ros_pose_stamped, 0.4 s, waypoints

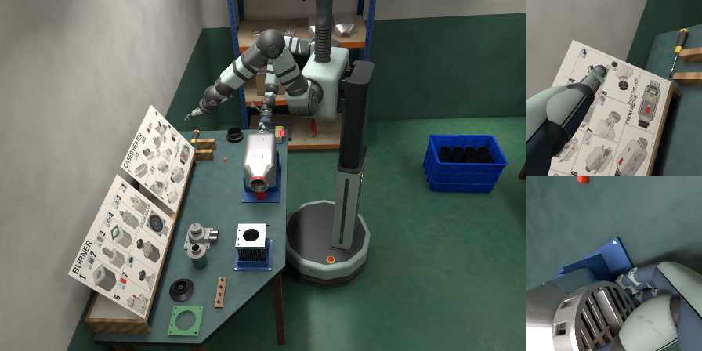R 336 41 906, -34 94 3, 27 13 -96, 79, tips 12 -9 103, 18 81 106, 4 84 105, -11 81 102. L 453 329 1152, -1 0 -100, -97 25 1, 22, tips 47 -87 62, 22 -119 84, 4 -126 89, -15 -121 82. Base. Camera -286 1430 2060, 30 -67 -68, -93 -35 -7
right_pose: {position: {x: 0.3361, y: 0.0408, z: 0.9059}, orientation: {x: -0.661, y: -0.222, z: 0.019, w: 0.717}}
right_gripper: {position: 0.0786}
right_thumb: {thumb_x: 0.0118, thumb_y: -0.0086, thumb_z: 0.1035}
right_index: {index_x: 0.0181, index_y: 0.0814, index_z: 0.1056}
right_middle: {middle_x: 0.0036, middle_y: 0.0838, middle_z: 0.1052}
right_ring: {ring_x: -0.0106, ring_y: 0.0805, ring_z: 0.1024}
left_pose: {position: {x: 0.4534, y: 0.3293, z: 1.1521}, orientation: {x: 0.612, y: -0.791, z: -0.005, w: 0.003}}
left_gripper: {position: 0.0225}
left_thumb: {thumb_x: 0.0470, thumb_y: -0.0873, thumb_z: 0.0620}
left_index: {index_x: 0.0222, index_y: -0.1188, index_z: 0.0838}
left_middle: {middle_x: 0.0037, middle_y: -0.1261, middle_z: 0.0893}
left_ring: {ring_x: -0.0147, ring_y: -0.1214, ring_z: 0.0821}
base: {forward: 0.0000, left: 0.0000, turn_left: 0.000}

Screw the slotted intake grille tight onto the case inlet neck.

right_pose: {position: {x: 0.3358, y: 0.0418, z: 0.9031}, orientation: {x: -0.688, y: -0.092, z: 0.148, w: 0.705}}
right_gripper: {position: 0.0641}
right_thumb: {thumb_x: 0.0139, thumb_y: 0.0192, thumb_z: 0.1055}
right_index: {index_x: 0.0176, index_y: 0.0689, index_z: 0.1068}
right_middle: {middle_x: 0.0034, middle_y: 0.0758, middle_z: 0.1060}
right_ring: {ring_x: -0.0103, ring_y: 0.0759, ring_z: 0.1024}
left_pose: {position: {x: 0.4536, y: 0.3293, z: 1.1520}, orientation: {x: 0.612, y: -0.791, z: -0.005, w: 0.003}}
left_gripper: {position: 0.0232}
left_thumb: {thumb_x: 0.0466, thumb_y: -0.0865, thumb_z: 0.0623}
left_index: {index_x: 0.0227, index_y: -0.1209, index_z: 0.0807}
left_middle: {middle_x: 0.0037, middle_y: -0.1291, middle_z: 0.0852}
left_ring: {ring_x: -0.0147, ring_y: -0.1220, ring_z: 0.0821}
base: {forward: -0.0003, left: 0.0002, turn_left: 0.000}
